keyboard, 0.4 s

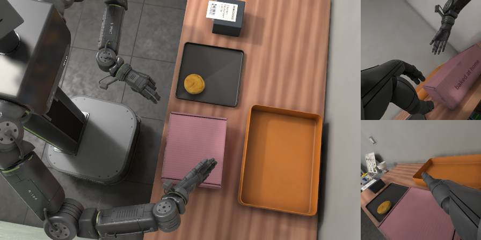R 25 1106 176, -21 52 83, 98 16 15, 24, tips 47 87 63, 22 118 85, 4 129 86, -14 119 86, -34 103 72. L -97 1173 407, 59 71 -39, -58 70 41, 42, tips 13 -13 104, 20 -66 106, 5 -69 105, -9 -34 56, -18 -32 50. Base. Camera 1284, 0 96 27, 100 0 0

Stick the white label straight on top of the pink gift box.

L> x16 thumb 1 -11 -1 index -1 5 -1 middle 0 6 -1 ring 0 0 -1 little 0 -1 -1
